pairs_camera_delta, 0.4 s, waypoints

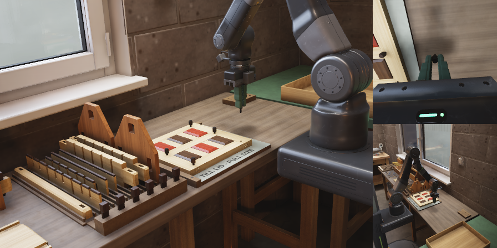R 182 -69 1482, 6 93 35, 70 -29 65, 11. Base. Camera 1359, -6 -94 -35

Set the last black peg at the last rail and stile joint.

position x=-15 y=+46 z=-117 rotation rx=-0.3 ry=-0.1 rz=+0.1 grip=-11
